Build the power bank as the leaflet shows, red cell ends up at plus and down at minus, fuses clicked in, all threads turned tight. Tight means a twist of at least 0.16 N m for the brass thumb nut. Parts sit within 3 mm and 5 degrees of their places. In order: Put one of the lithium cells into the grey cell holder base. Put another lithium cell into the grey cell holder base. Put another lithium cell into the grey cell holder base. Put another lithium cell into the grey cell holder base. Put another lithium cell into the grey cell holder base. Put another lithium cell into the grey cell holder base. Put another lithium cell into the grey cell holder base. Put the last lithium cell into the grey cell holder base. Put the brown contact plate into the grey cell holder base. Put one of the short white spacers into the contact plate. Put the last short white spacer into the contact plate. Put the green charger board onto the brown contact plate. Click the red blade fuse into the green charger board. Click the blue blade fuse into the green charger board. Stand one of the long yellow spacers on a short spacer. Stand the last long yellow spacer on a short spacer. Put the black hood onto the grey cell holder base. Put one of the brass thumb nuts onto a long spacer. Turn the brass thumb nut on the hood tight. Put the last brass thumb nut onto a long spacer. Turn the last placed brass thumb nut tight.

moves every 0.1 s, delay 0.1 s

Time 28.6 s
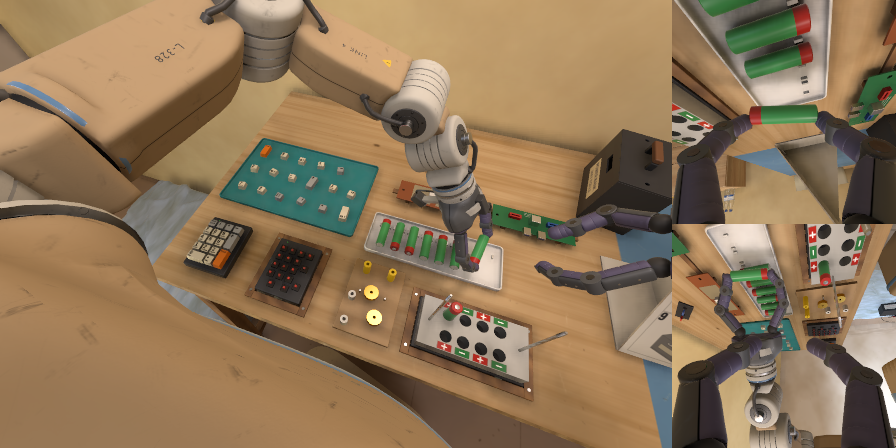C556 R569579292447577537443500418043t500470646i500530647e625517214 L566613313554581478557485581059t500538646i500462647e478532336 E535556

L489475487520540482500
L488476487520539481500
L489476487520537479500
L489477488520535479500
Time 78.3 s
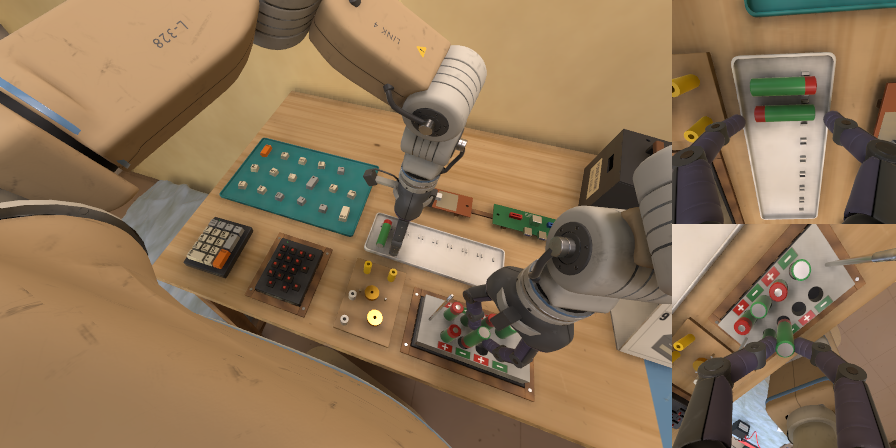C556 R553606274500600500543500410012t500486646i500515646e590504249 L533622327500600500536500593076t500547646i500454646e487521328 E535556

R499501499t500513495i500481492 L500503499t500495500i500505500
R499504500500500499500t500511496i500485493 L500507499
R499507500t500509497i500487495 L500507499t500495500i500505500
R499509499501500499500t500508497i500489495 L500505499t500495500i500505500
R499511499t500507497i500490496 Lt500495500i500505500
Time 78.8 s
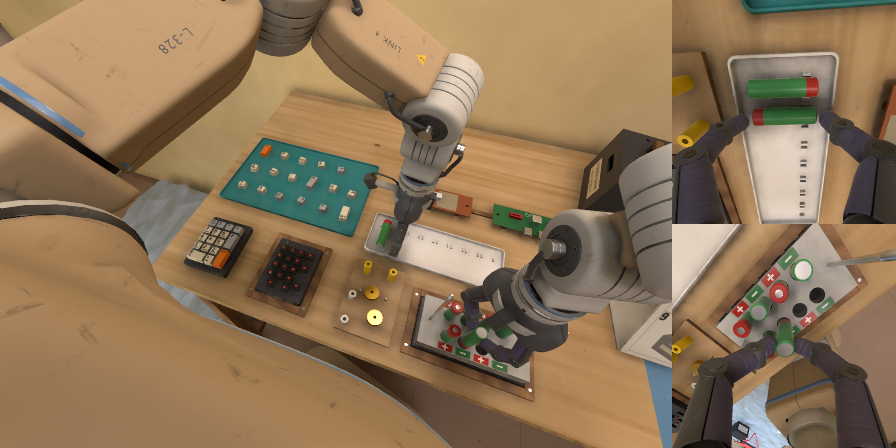C556 R553608274501600500543500410013t500486646i500516646e589505250 L533624327500600500536500593067t500542646i500459646e487523328 E535556

R500511499t500506498i500491497 L499500499t500495500i500505500
R500509499 Lt500498500
R500506499i500491497 Lt500496499i500507499
Ri500492497
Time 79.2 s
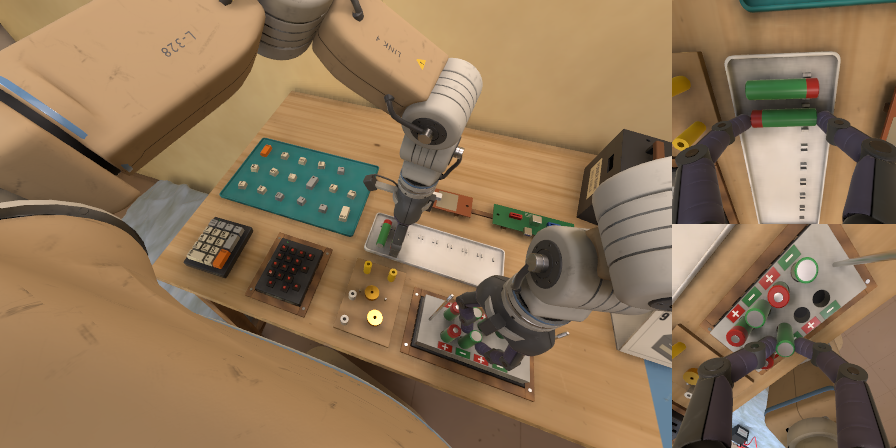C556 R553613274501600501543500410014t500486646i500516647e588509252 L533625327500600500536500593062t500539646i500461647e487523328 E535556

Rt500505498 Lt500495499i500508499
R499499499 Lt500495500
hold
Rt500504499i500494498 Lt500493499i500510499
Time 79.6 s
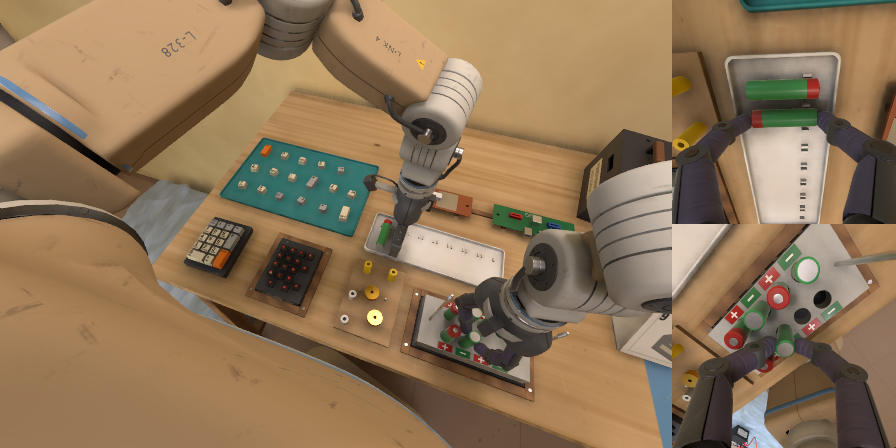C556 R553614274501600501543500410014t500486646i500516647e588509252 L533625327500600500536500593061t500539646i500461646e488523328 E535556

R500498499t500501500i500498500 Lt500488498i500518497
R500496499t500499500i500501500 L499498499t500482497i500526495
R499490499t500497500i500503500 L499490498i500526494
R500482499500501500500t500495500i500505500 L500481498500499499500t500482496i500527494
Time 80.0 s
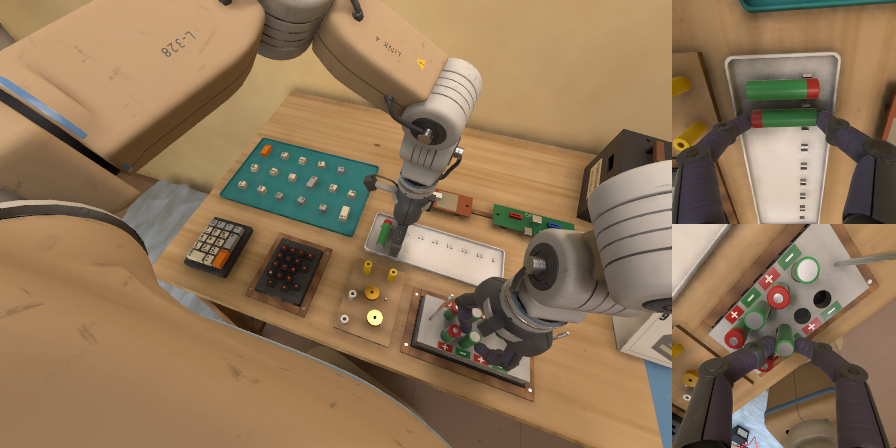C556 R553613274501600501543500410016t500485647i500517647e588509252 L533625327500600500536500593059t500538646i500462646e487523328 E535556

R503475501502505503500t500485499i500514499 L503472496498495497500
R507471505504511507500i500510500 L506468492495489495500
R513468512506522514500t500492500 L512469485490478490500
R519467517508532521500t500498500e552500457 L517474479485469486500
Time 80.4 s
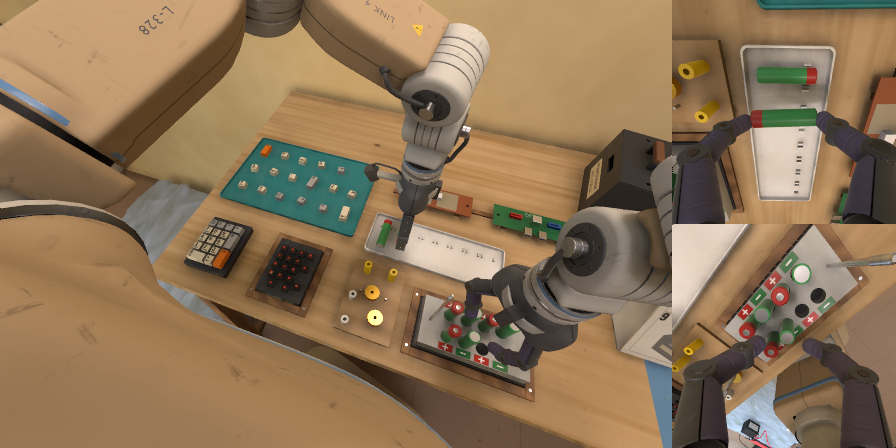C556 R554604276497600504535505407039t500472646i500528647e594504247 L535615325504600497528502596059t500538646i500462646e484518329 E535556

R522466520507537526500 L521477475479464485500
R524465521504538529500 L523476473475462486500
R524466521501535531500 L523476473471463488500e472525516
R522467521500533532500 L523475472468464489500e473528514
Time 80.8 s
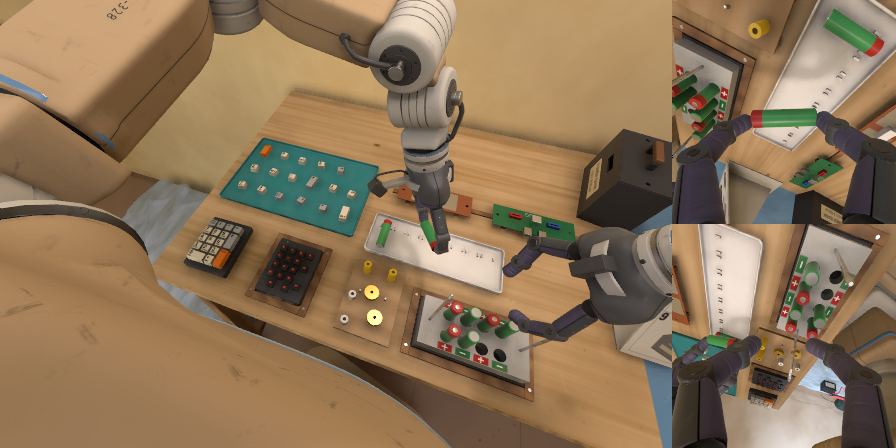C556 R562590285469593521482516403042t500470646i500529647e615506228 L544605315530593479483527595059t500538646i500462646e470522338 E535556

R516476515499524524500 L522477474467468491500e477532510
R510484510499515516500 L520479475466471493500e482533508
R503492505499506508500 L514484482473479495500
L509488488482487497500
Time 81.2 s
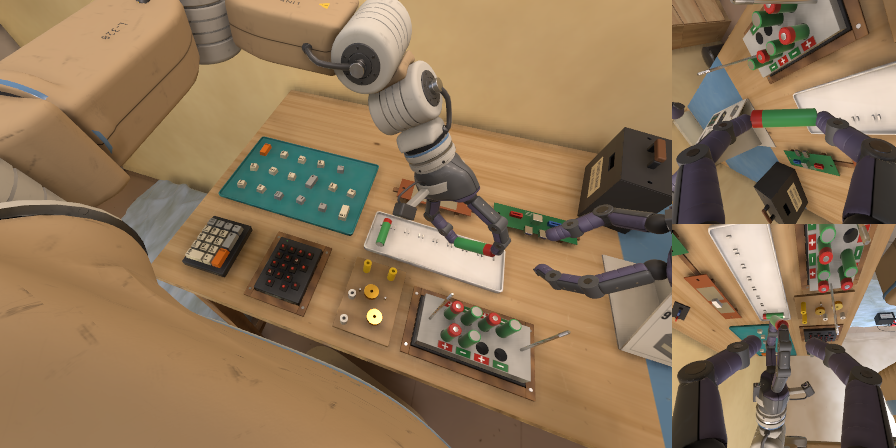C556 R569578292448578536444502417042t500470646i500529647e624514214 L554594304556573461451567555059t500538646i500462646e460533342 E535556

R499500499 L504495493491494498500
hold
hold
hold
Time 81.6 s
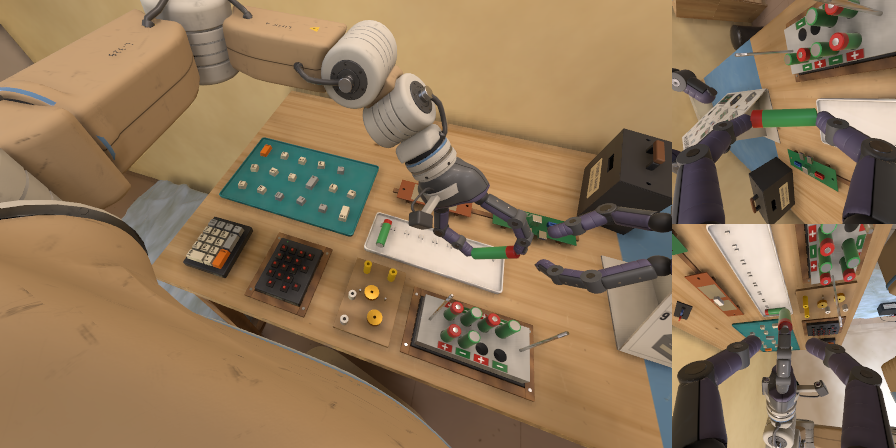C556 R569578293447576536443500418042t500470646i500529647e625515214 L557592301563564457447577536059t500538646i500462646e458538343 E535556

hold
hold
R498499499
L498500499
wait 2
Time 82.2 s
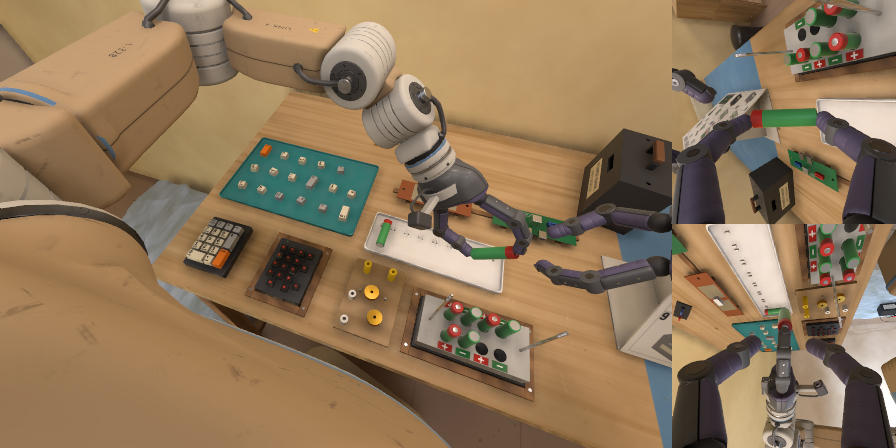C556 R569579292447577536443500418042t500470646i500529647e625515214 L557592301563564456447577536059t500538646i500462646e458539343 E535556

hold
R497502500t500505500i500495500
R494506501
R491510503t500505500i500495500
R489513505t500505500i500495500
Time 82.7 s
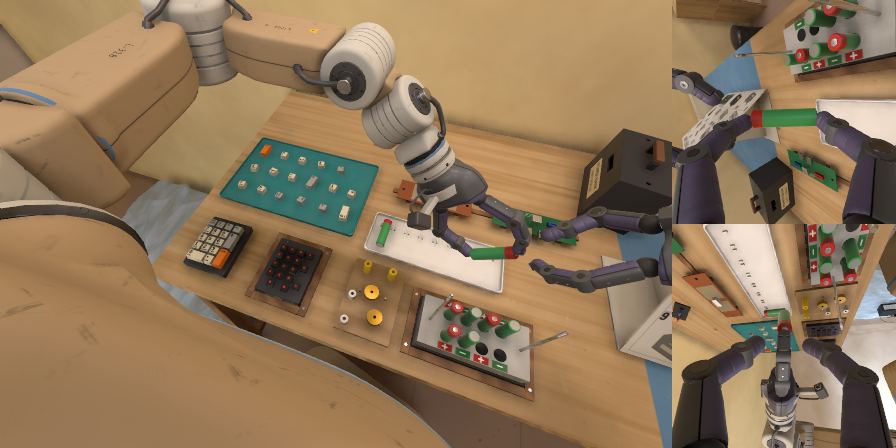C556 R567581293447577536443500418034t500474646i500525647e625516215 L557592301563564456447577536059t500538646i500462646e458539343 E535556

R489515506t500505500i500495500
R489515506t500505500i500495500
R491511505t500505500i500495500
R493507503t500505500i500495500
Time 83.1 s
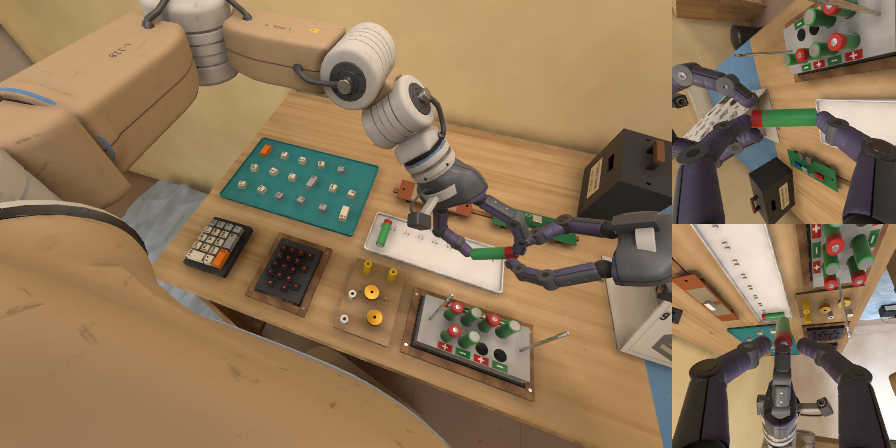C556 R563587296447577536444499417022t500480646i500519647e624519220 L557592301563564457447577536059t500538646i500462646e458539343 E535556

R496503501t500505500i500495500
Rt500502500i500495500
Ri500498499
Rt500507497i500490496
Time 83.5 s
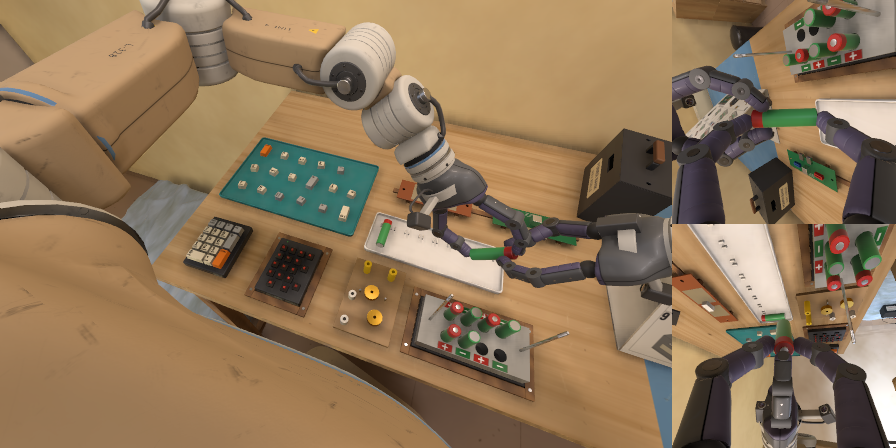C556 R562589296447577536443500418014t500484646i500515647e623521222 L557592301563564456447577537059t500538646i500462646e458539343 E535556

Rt500513494i500482491
Rt500517492i500476488
Rt500516493i500477489 Lt500486498i500520496
L499498500t500495499i500507499
L498497501t500501500i500499500
L494493503t500503500i500497500
R499499498500500499500 L490490505t500505500i500496500
R498499495501496495500 L490490505t500507500i500493500
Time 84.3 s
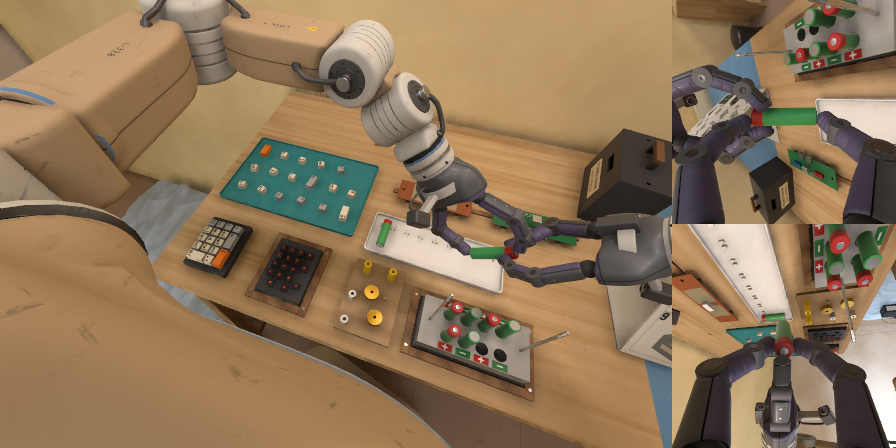C556 R562589297447577536443500418012t500485645i500514646e623521222 L556591301563564457447577537063t500540646i500460646e457538343 E535556

R497500490501491490500 L491492505501502500500
R496501482501482481500e486476513 L490498507507505501500i500497500
R495502475501474474500e477465518 L488506510514510502500
R493504470500467471500 L483514515523518504500
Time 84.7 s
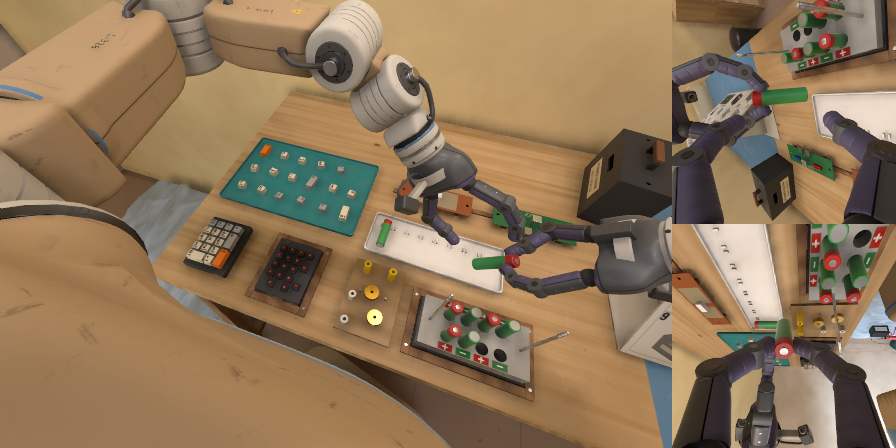C556 R561590292454583531456509411012t500485645i500514646e621516224 L552589304562566457448575541075t500546646i500454646e454535343 E535556

R493506469497464471500 L477519521530525506500
R493509469494462472500 L475521523532530507500
R494514471492464476500 L475522524530532509500
R495522476492471482500 L474523524529535511500
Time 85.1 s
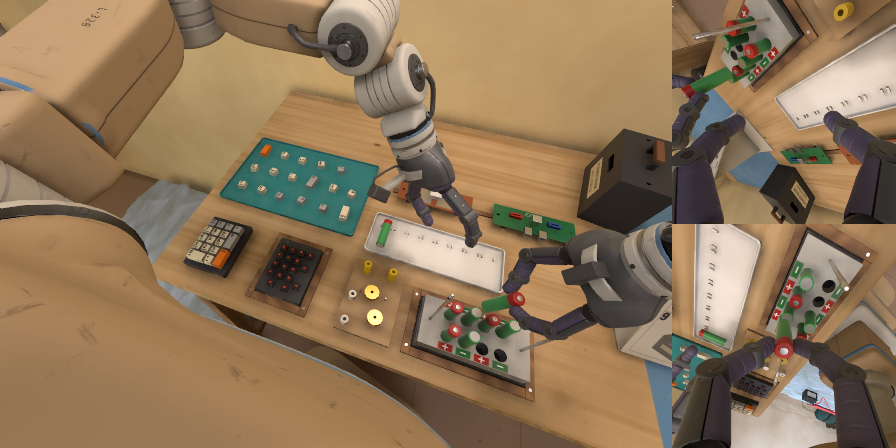C556 R560593280481598511510513401012t500485645i500514646e607502234 L543597313544584469465548580076t500547646i500454646e459526342 E535556

R497528483494480488500 L475523523526536513500e531477485
R498525490497490494500 L476524523523536515500
R499516496499497498500 L478524522520534515500
R500507498 L482527516515527513500
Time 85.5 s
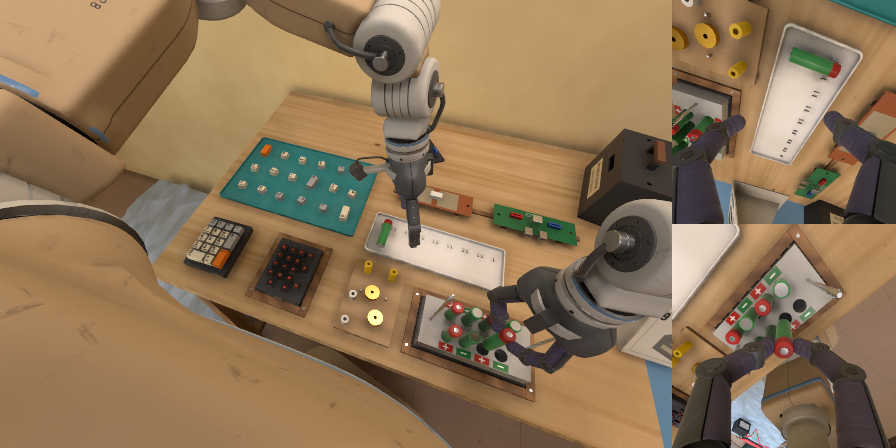C556 R559604272499600499542500409012t500485645i500514646e595502245 L532608324516598487508512599076t500547646i500454646e470517336 E535556

R500501499500500500500e498499501 L487530510509519509500
L493524504504509505500
R499498499 L497515501502503502500
L499507499
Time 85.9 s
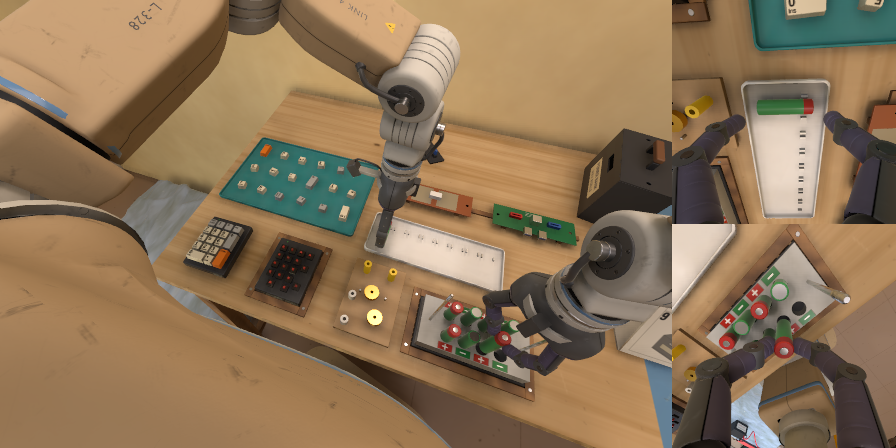C556 R559606272500600499543499409012t500485645i500514646e594503246 L526619330500600499535501594076t500547646i500454646e479520333 E535556

hold
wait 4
R500499499 L500498499
hold
hold
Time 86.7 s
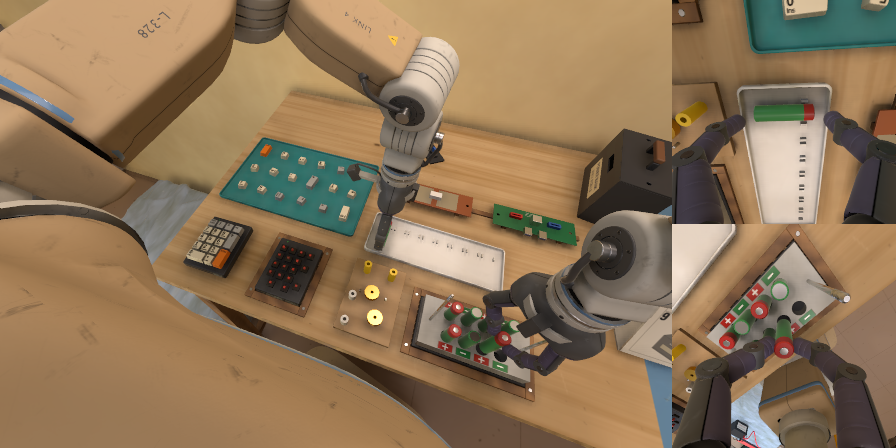C556 R559606272499600499542499409012t500485645i500514646e594503246 L526621330500600500536500593076t500547646i500454646e480521333 E535556

L500498499
hold
R500499499t500514494i500480491 L500499499t500494500i500505500
R500501499t500511496i500484494 L499504499
R499504500500500499500t500509496i500487495 L499508499t500495500i500505500
R499507500499500499500t500508497i500489496 L499507499t500495500i500505500
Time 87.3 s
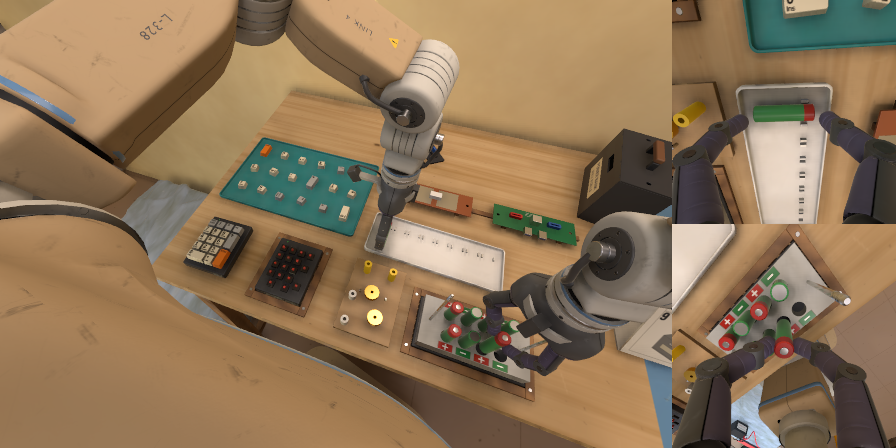C556 R559606272500600499542499409013t500485646i500514646e595503246 L526623330500600500535500593067t500542646i500458646e480522333 E535556

R499510499t500507498i500490497 L499504499t500495500i500505500
R500512498t500506498i500492497 Lt500495500i500505500
R500511499i500492497 L500500499t500498500
R500509499t500505498 L500500499t500496500i500507500
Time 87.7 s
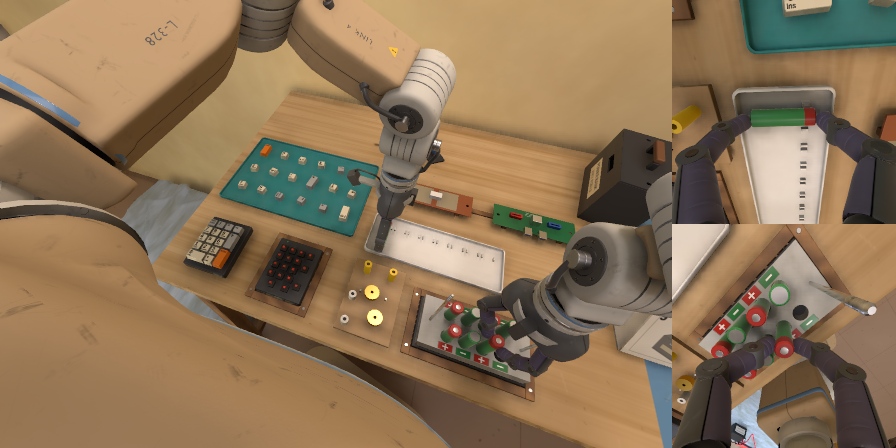C556 R559611272500600498542498409014t500485646i500515647e594506248 L526624330500600500535500593062t500539646i500461647e481523333 E535556

R499506499i500493497
Lt500495499i500508499
Ri500493498
hold
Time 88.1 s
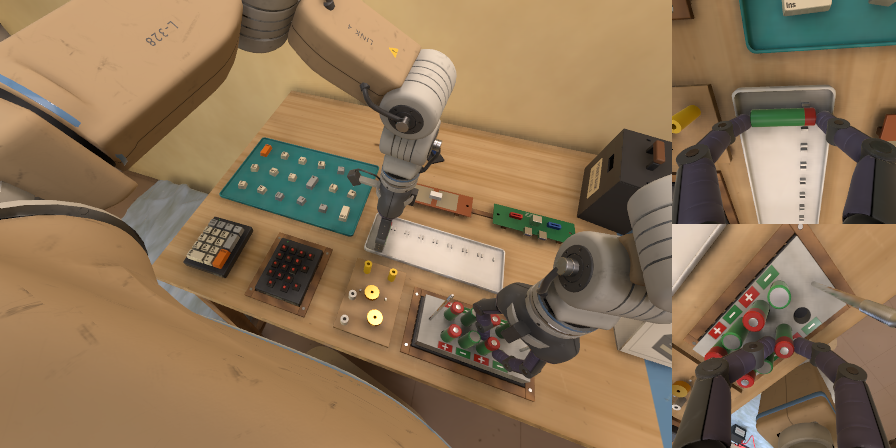C556 R559614272500600498542498409014t500485646i500515646e594509249 L526625330500600500535500593061t500539646i500461647e481523333 E535556

Rt500504498i500494498
Rt500503499i500495498 Lt500494500i500510499
R500498499t500501500i500498500 Lt500488498i500518497
R500496499t500499500i500501500 L499498499t500482497i500526494
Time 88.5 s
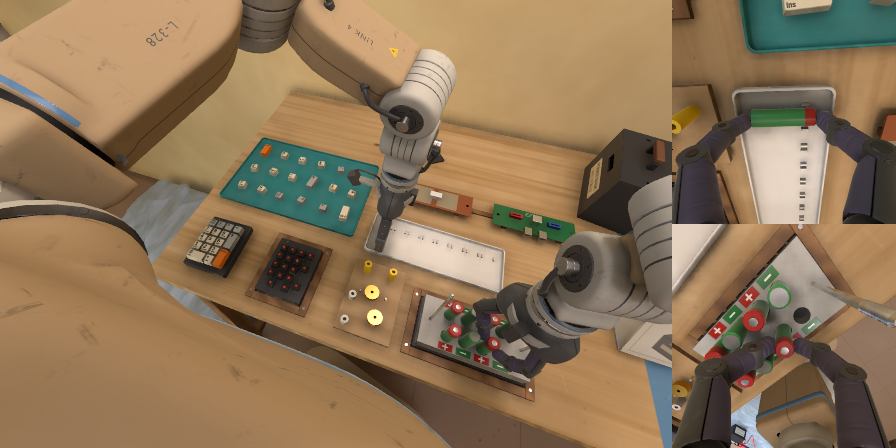C556 R559614272500600498542498409014t500484646i500516647e594509249 L526625330500600500535500593060t500539646i500461646e481523333 E535556

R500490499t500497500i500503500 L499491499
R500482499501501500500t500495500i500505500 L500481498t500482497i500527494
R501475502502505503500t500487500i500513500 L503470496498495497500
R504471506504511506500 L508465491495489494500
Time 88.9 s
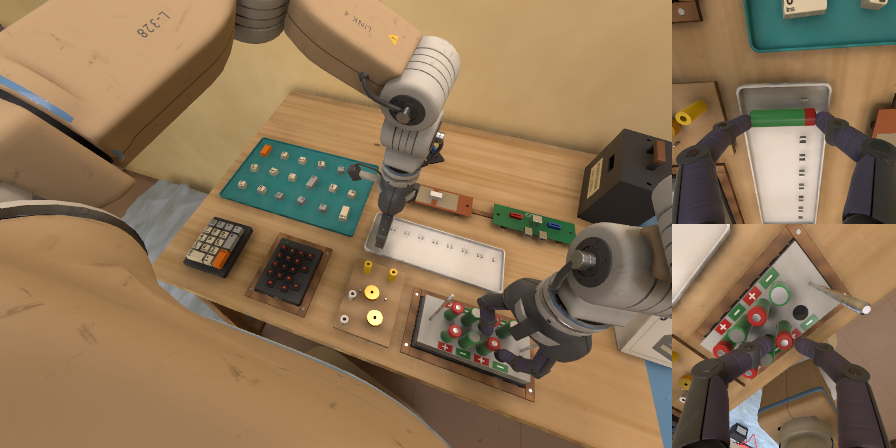C556 R559609272500600499541499409023t500480646i500520647e594506248 L526620329500600500535500594059t500538646i500462646e480521332 E535556

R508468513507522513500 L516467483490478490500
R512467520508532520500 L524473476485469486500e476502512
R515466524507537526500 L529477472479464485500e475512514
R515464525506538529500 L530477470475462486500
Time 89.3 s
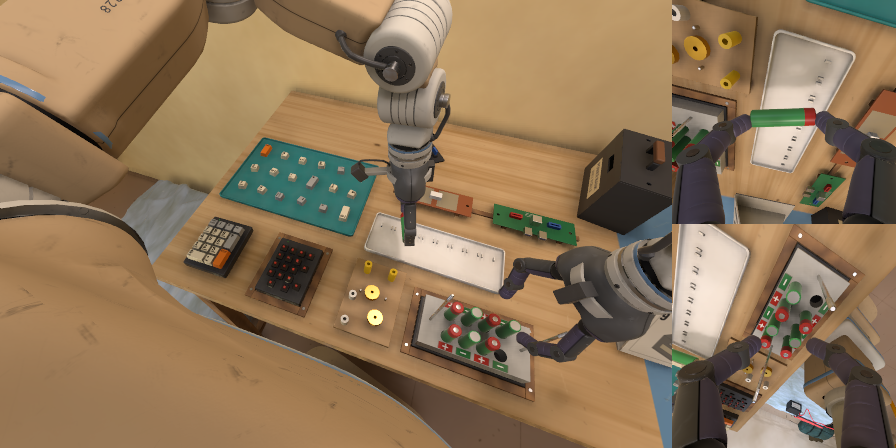C556 R563596279480597512505514401043t500470646i500530647e607503235 L535607322519597487502513599051t500534645i500467646e472518336 E535556

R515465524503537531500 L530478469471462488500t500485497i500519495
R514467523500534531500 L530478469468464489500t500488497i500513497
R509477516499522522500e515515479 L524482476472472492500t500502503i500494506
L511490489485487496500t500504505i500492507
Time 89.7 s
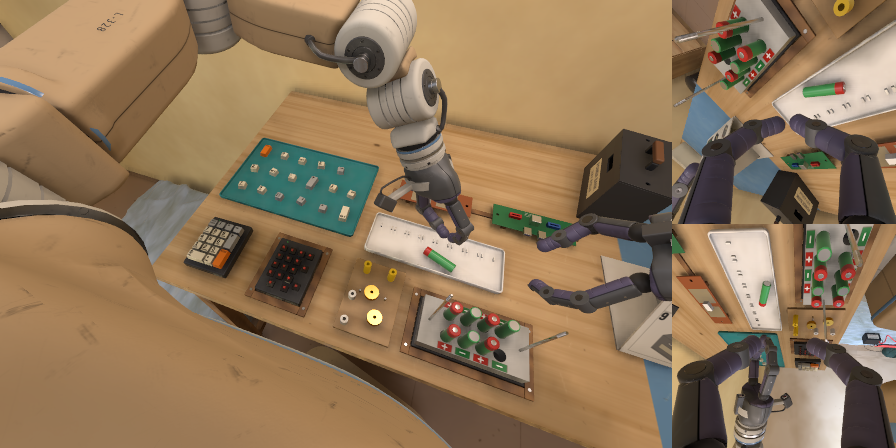C556 R568582290452582532451506413043t500470646i500530647e622512218 L548598309547582467459553574001t500512641i500495640e462528341 E535556

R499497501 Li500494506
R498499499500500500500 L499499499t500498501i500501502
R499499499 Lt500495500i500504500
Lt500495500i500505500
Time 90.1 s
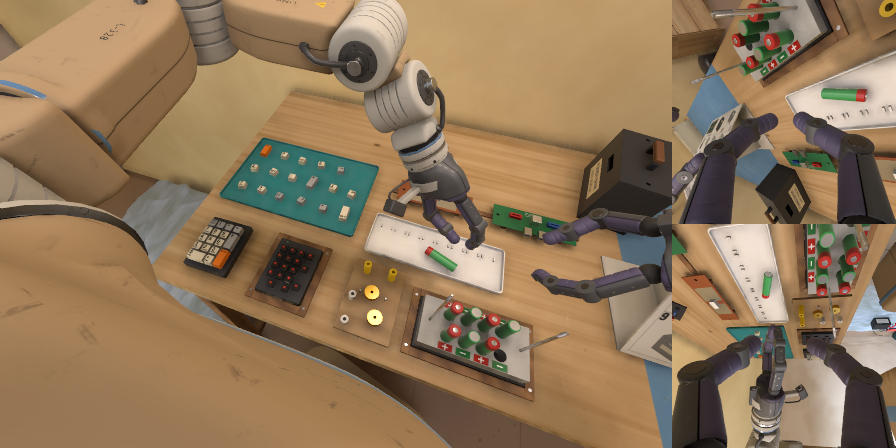C556 R568581291450580534448504415043t500470646i500530647e624513215 L550597307551578463456560566012t500516646i500487647e460532342 E535556

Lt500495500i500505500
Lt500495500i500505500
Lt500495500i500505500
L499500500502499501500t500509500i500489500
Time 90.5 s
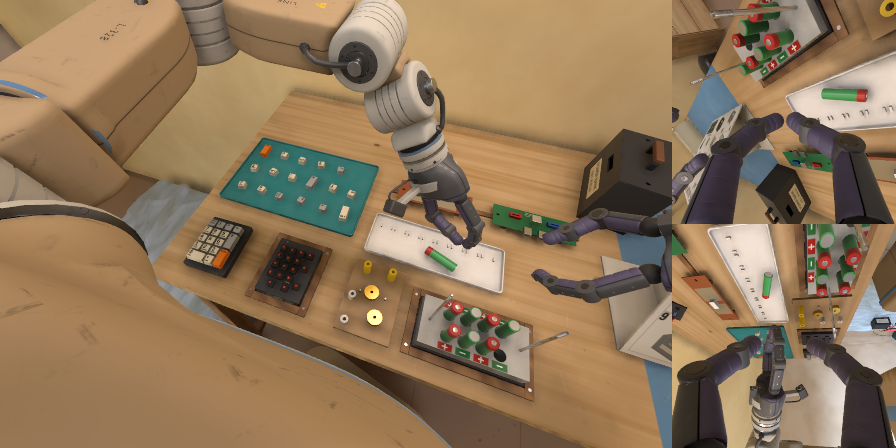C556 R568581291450580534448504415043t500470646i500530647e624513215 L550597307551578463456560566000t500510646i500493647e460532342 E535556

L500505501505497503500t500523500i500475500
L501513502512494506500t500533500i500465500
L503524505521489510500t500527500i500470500
L504532507527486514500i500482499
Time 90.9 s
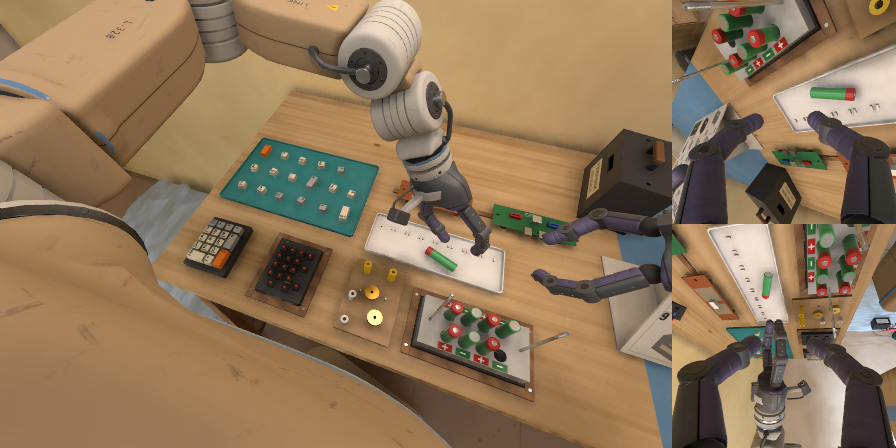C556 R568581291450580534448504414043t500470646i500530647e624513215 L551601309548584476448549570053t500536647i500467648e464530341 E535556

L504537508531484515500
L504534508529485513500
L503526505522489509500
L500518503514493506500
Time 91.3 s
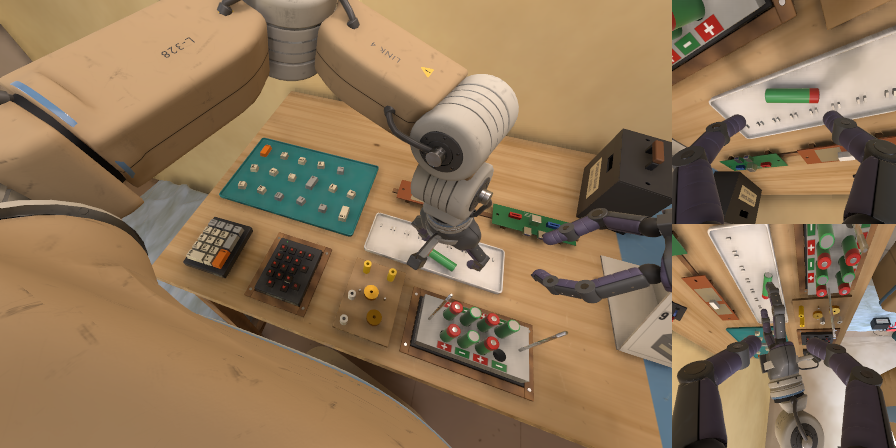C555 R568581291450580534448504414043t500470646i500530647e623513216 L552616313531593520428509569075t500546646i500455647e488528329 E535556

L498514502
L499508501503499501500
L499504500501500500500
L499500499
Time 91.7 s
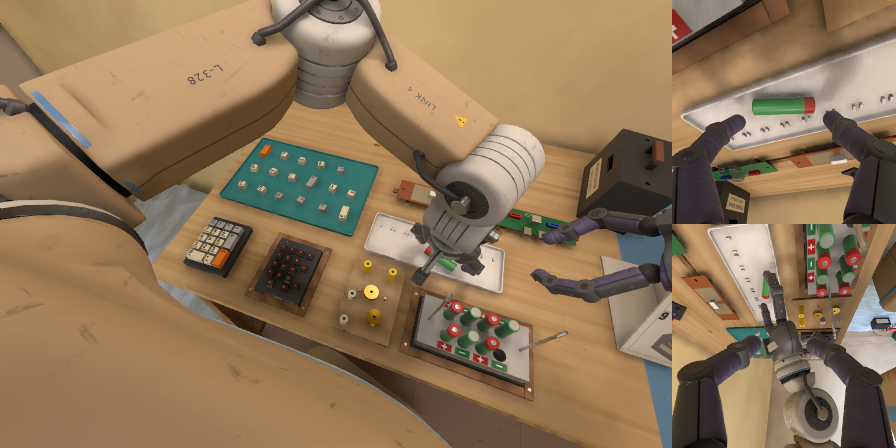C556 R568581291450580534448504414043t500470646i500530647e623513216 L552622314526592530425500566075t500546646i500454647e497532321 E535556

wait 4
L498499500
hold
hold
L498504500500499500500t500497500i500504500e502501499
L498509500t500495500i500505500
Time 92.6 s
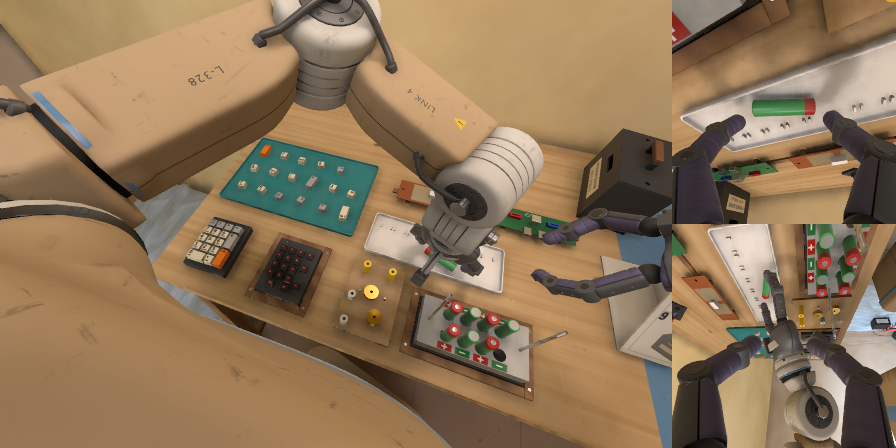C556 R568581291450580534448504414043t500470646i500530647e623513216 L552622314526592530425500566075t500546646i500454647e497532321 E535556

L498508500i500505500
L499504500t500496500i500505500
L498501500t500496500i500505500
Lt500495500i500505500
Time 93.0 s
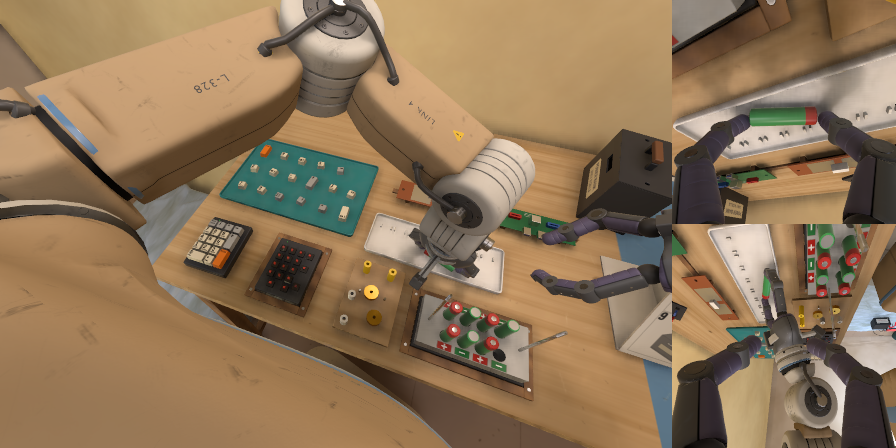C555 R568581291450580534448504415043t500470646i500530647e623513216 L552626315525592530424500565064t500541646i500460647e497534321 E535556

Lt500499500i500502500
Lt500497499i500507499
Lt500496499
Lt500495499i500508499
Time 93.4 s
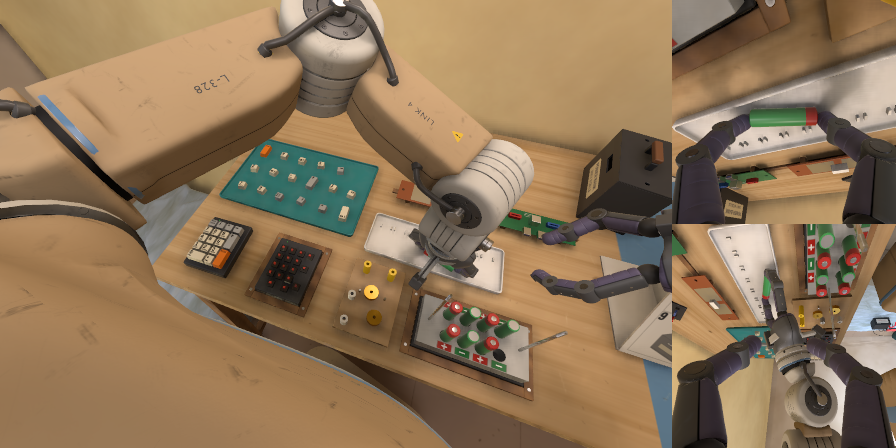C555 R568581291450580534448504414043t500470646i500530647e623513216 L552626315525592530424500565061t500540646i500461646e497534321 E535556

R498498500500501501500 L499497499t500493499i500510499
R499494502500504504500 L499490499t500488498i500518497
R501491504500506506500 L499481499499500499500t500482497i500526495
R501493503500504505500 L500474497495500496500i500526494
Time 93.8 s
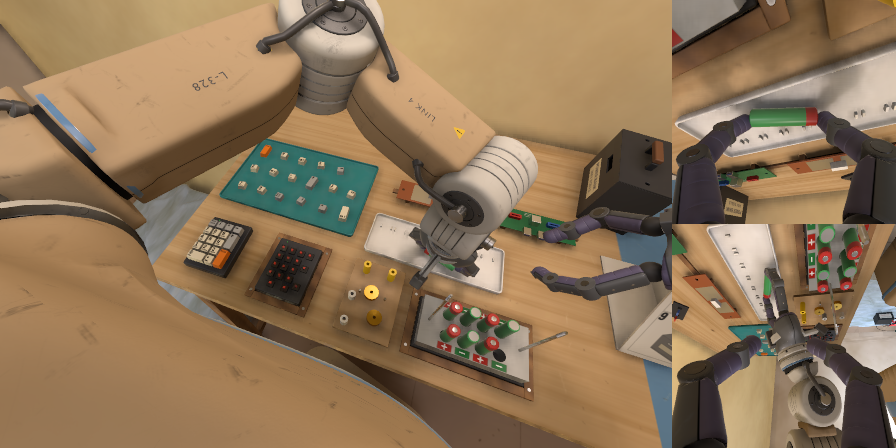C556 R568580292448578536445502416043t500470646i500530647e624514215 L552624314525592530424500565060t500539646i500462646e497533321 E535556

L500471494488501492500t500481497i500526494
R498498501 L502464488476502485500
L503457483465503478500
L505454480459504476500e427519541
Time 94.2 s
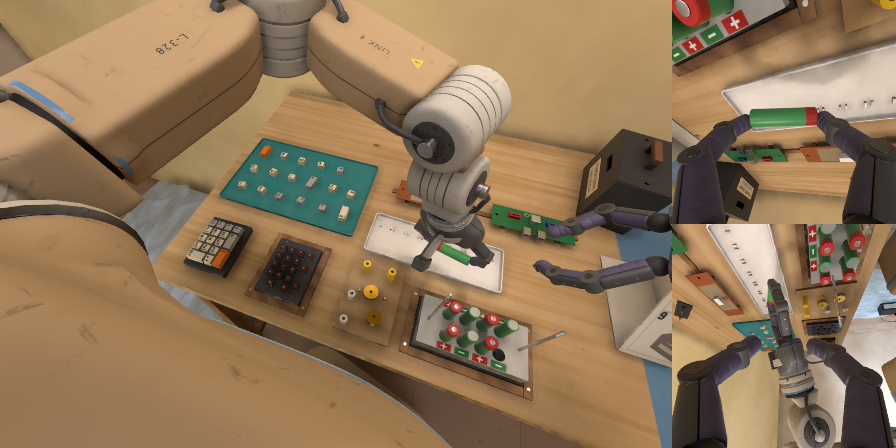C555 R569579293447576537443500418043t500470646i500530647e624515214 L553611310540591507427527563059t500538646i500463646e486528330 E535556

L506454481459505478500e437527527
L505462485467506483500e456527514
L503475490478504489500e474521506
L502487494488502494500e488511502
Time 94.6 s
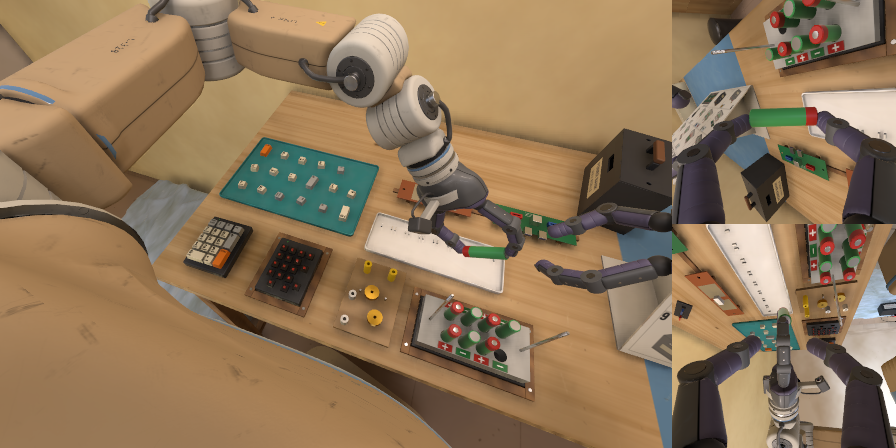C556 R569579293447576537443500418043t500470646i500530647e625516214 L556594302561569462444572541059t500538646i500463646e461538342 E535556

Le498505501
hold
hold
hold
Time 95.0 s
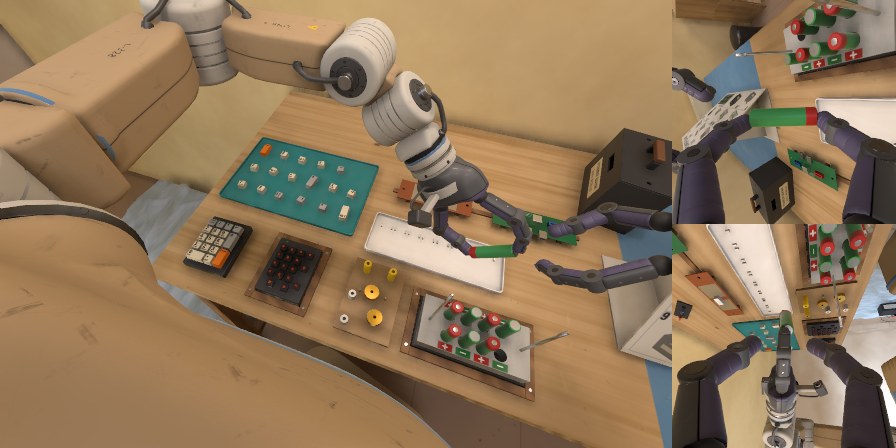C556 R569578292447576537443500418043t500470646i500530647e625514214 L557591301563564457447577537059t500538646i500463646e458539343 E535556

hold
R498499499
hold
R498499499
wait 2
R496501500500501499500t500505500i500494500
R493504501
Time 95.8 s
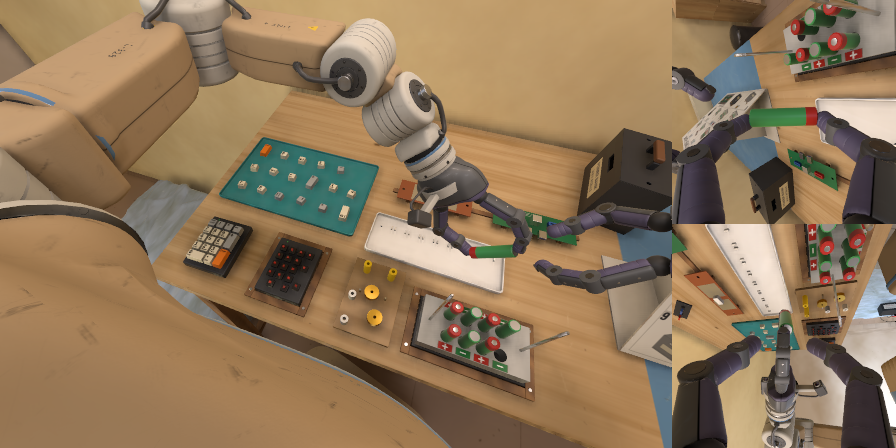C556 R568578292447576537443500418043t500470646i500530647e625514214 L557591301563564457447577537059t500538646i500463646e458539343 E535556

R490509502500501499500t500505500i500494500
R488512504t500505500i500494500
R487514506500500499500t500505500i500494500
R488514506t500505500i500494500
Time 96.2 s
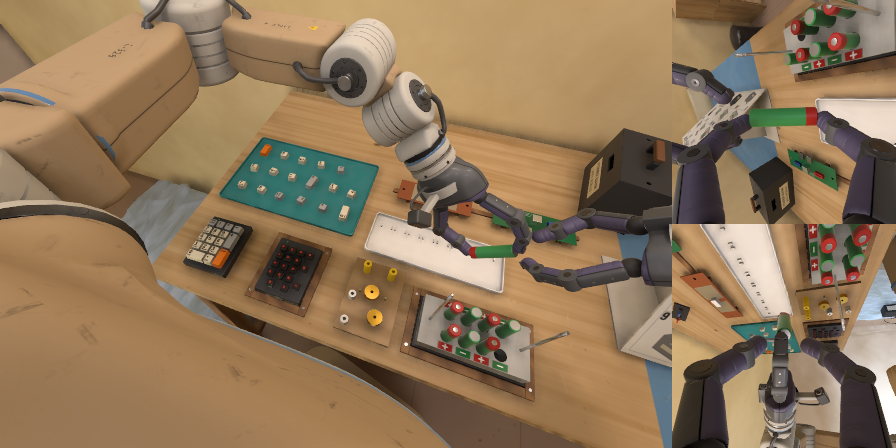C556 R565582294448577537442501418030t500476646i500523647e624516217 L557591301563564457447577537059t500538646i500463646e458539343 E535556

R491511505t500505500i500494500
R494507503t500505500i500494500
R497503501t500505500i500494500
Rt500501500i500494500
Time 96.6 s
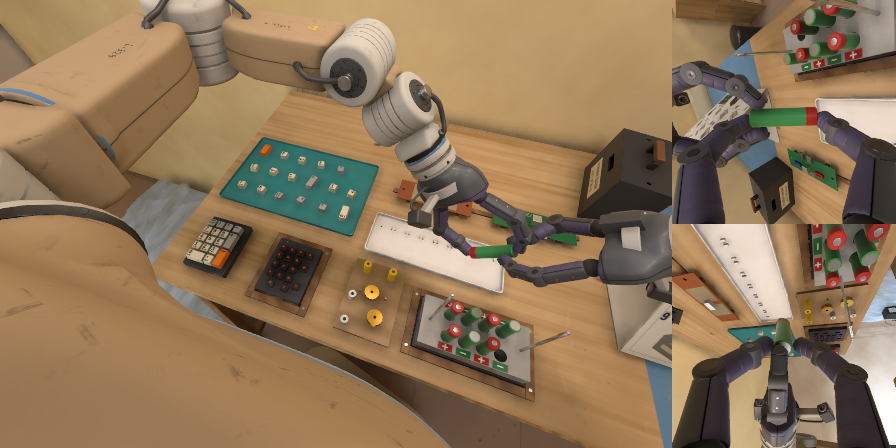C556 R561587296449577537442501418017t500483646i500516647e623518222 L557591301563564457447577537059t500538646i500463646e458539343 E535556

R499499499t500505498i500491496
Rt500511495i500482491
Rt500517492i500476487
Ri500477489
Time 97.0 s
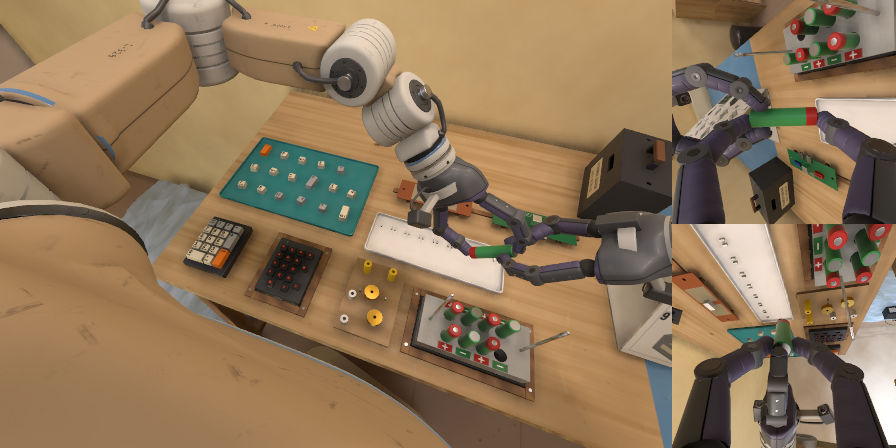C556 R561587296449577537442501418013t500484646i500513647e623519222 L557591301563564457447577537059t500538646i500463646e458539343 E535556

Ri500477489 Lt500486497i500520496
L499498500t500495499i500507499
L498497500t500501500i500499500
L496491501t500503500i500497500
R499499498500500499500 L493484503t500505500i500495500
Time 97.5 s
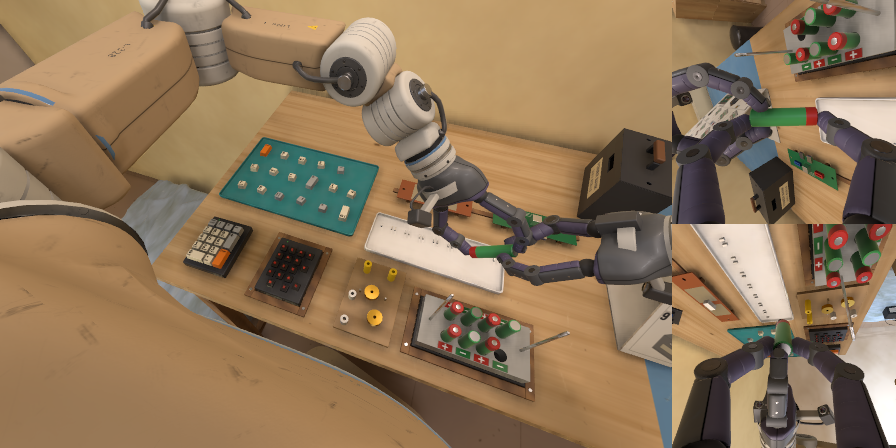C556 R561587296449577537442501418012t500484645i500513646e623519222 L557591301563564457447577537061t500540646i500462646e458539343 E535556

R500499494501496495500 L488475507500500501500t500507500i500493500
R500500489501491490500 L482470511502500503500t500505500
R501502481501482482500 L473476517505500508500t500502500
R502504472501473474500e481468513 L465485523508501512500
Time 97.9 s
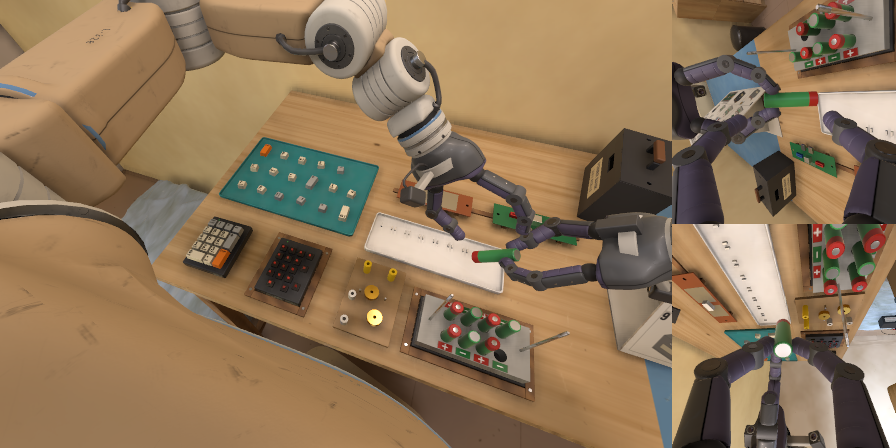C556 R561588294452580535447505415012t500485645i500513646e622516222 L552582304562566458446575537075t500547646i500455646e453533343 E535556

R502505468499467471500e474463517 L457491529511500516500
R502506466497464471500 L452493532513500519500
R503511466494463473500 L450494533514500521500
R504516467492463475500 L449493535514500522500e497465490
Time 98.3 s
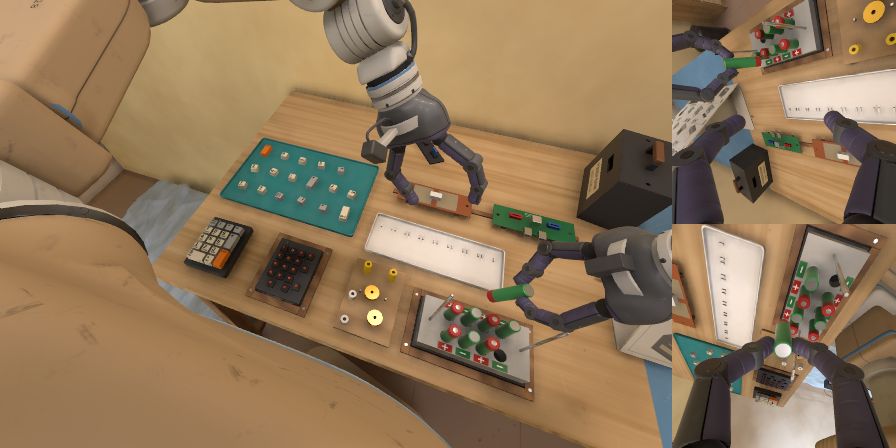C556 R563591281474595518494517402012t500485645i500513646e613503228 L535579316547582468432557547076t500547646i500454646e447520342 E535556

R502524474492471482500 L449494534514500521500e499461486
R501529482493480488500 L450495533514500521500e501456481
R501525489496490494500 L454495531514500520500e504457478
R501516495499496498500 L459495528512500518500e507463478
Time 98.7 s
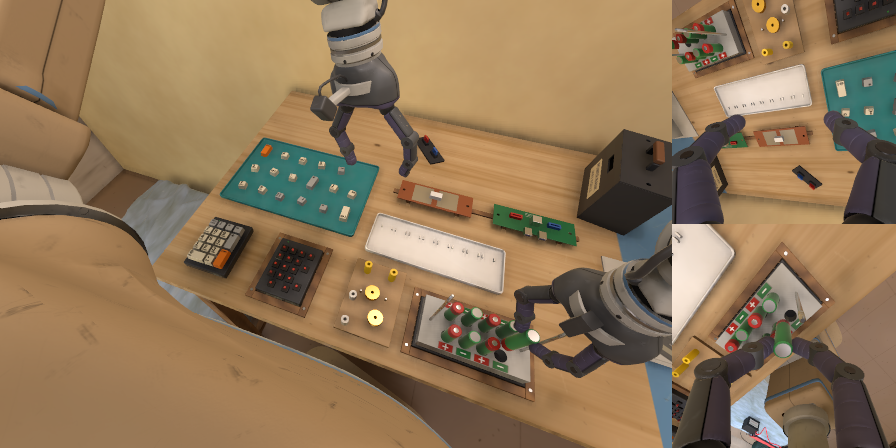C556 R565601270498600501539502408012t500485645i500513646e601500239 L513577331521597486420525555076t500547646i500454646e445504337 E535556

R500507498 L469495520509500513500e508476485
L480497513506500509500
L490499506
L497499501502500502500
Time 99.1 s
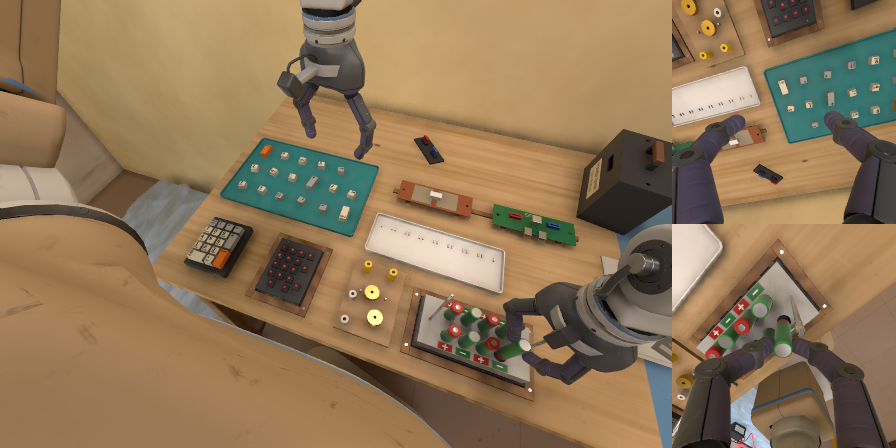C556 R566606269500600500543500410012t500485645i500513646e600503242 L499576341502600498418503557076t500547646i500454646e445494331 E535556

hold
hold
hold
hold
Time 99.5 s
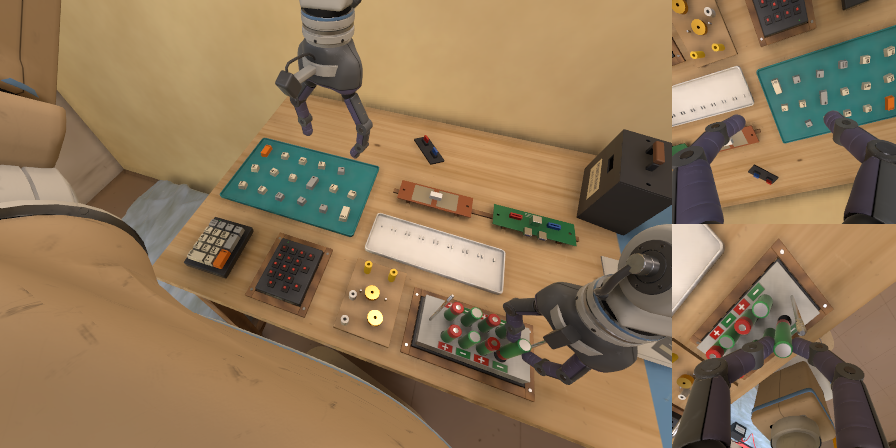C556 R566606269500600500543500410012t500485645i500513646e600503242 L499576341500600500418500557076t500547646i500454646e446494330 E535556

L500499498
R501498498 L501499498
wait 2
R500499499 L500499498
hold
R500500499500500499500t500513495i500481491
